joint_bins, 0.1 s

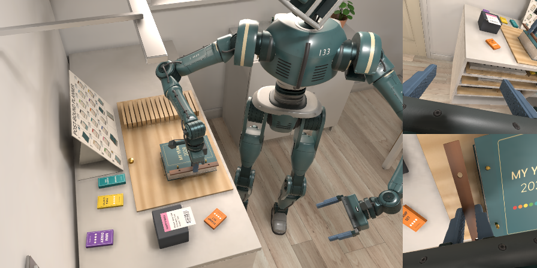R joints 24 64 -42 110 62 -84 -80, 376 -344 110, 1 -1 -100, -90 -44 0, 19. L joints 51 45 -72 72 136 -45 97, 548 146 149, 24 -85 -46, -95 -30 7, 110. Torso joints 491. Base. Camera 1231 -171 1199, -69 -12 -72, -19 98 2

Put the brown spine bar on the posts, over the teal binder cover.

121 136 129 134 130 134 129 1 128 128 128 128 128 128 128 255 128 128 128 128
